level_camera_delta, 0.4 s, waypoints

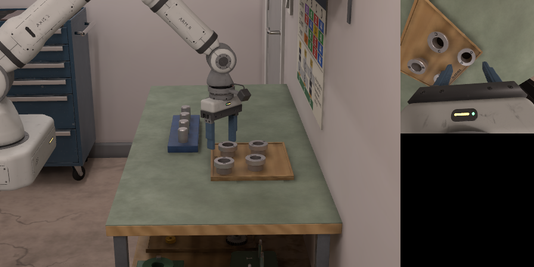R 45 606 1671, 0 100 0, -71 0 -71, 72. Base. Camera 703, -1 33 94, 100 2 0

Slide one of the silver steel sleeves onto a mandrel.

R506548496500500500500 B500500500
